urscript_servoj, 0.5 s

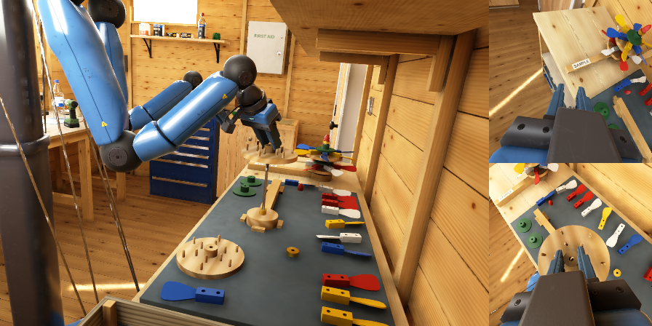R joints 4 12 122 24 -102 -28, 558 -158 252, 50 37 -78, 59 -80 0, 28. L joints 20 -2 129 0 -84 14, 505 370 214, 64 23 -73, 50 -85 17, 26. Torso joints 796. Base. Camera 322 -977 432, 19 94 -27, 98 -18 8
servoj([0.0688, 0.2124, 2.1245, 0.4274, -1.7748, -0.4934]) # right
rq_move(178) # right
servoj([0.3518, -0.0356, 2.2530, 0.0040, -1.4675, 0.2415]) # left
rq_move(185) # left
set_torso([0.796])
set_base([0.000, 0.000, 0.0000])

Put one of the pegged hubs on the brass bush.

servoj([0.0732, 0.1704, 2.0789, 0.4363, -1.7114, -0.5587]) # right
rq_move(255) # right
